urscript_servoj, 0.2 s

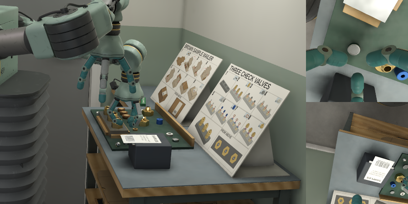R joints 104 35 -80 117 -115 125 131, 404 -136 256, 0 0 -100, 0 100 0, 142, tips 0 -82 147, 71 41 147, -71 41 147. L joints 72 37 -74 111 -145 125 97, 460 163 71, 0 1 -100, 35 93 1, 28, tips 0 22 132, 19 -11 133, -19 -11 133. Torso joints 330. Base. Camera 502 -1452 572, 2 97 -25, 100 0 7
servoj([1.8154, 0.6158, -1.4000, 2.0468, -2.0114, 2.1799, 2.2871]) # right
rq_move(0) # right
set_thumb([0.000, -0.082, 0.147]) # right
set_index([0.071, 0.041, 0.147]) # right
set_middle([-0.071, 0.041, 0.147]) # right
servoj([1.2612, 0.6422, -1.2884, 1.9353, -2.5370, 2.1737, 1.6871]) # left
rq_move(205) # left
set_thumb([0.000, 0.022, 0.132]) # left
set_index([0.019, -0.011, 0.133]) # left
set_middle([-0.019, -0.011, 0.133]) # left
set_torso([0.330])
set_base([0.000, 0.000, 0.0000])

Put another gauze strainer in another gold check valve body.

servoj([1.8152, 0.6159, -1.3989, 2.0480, -2.0109, 2.1798, 2.2884]) # right
servoj([1.2312, 0.6083, -1.2976, 1.9077, -2.5620, 2.1450, 1.7059]) # left
rq_move(204) # left
set_middle([-0.020, -0.011, 0.133]) # left
set_base([0.000, 0.000, -0.0004])
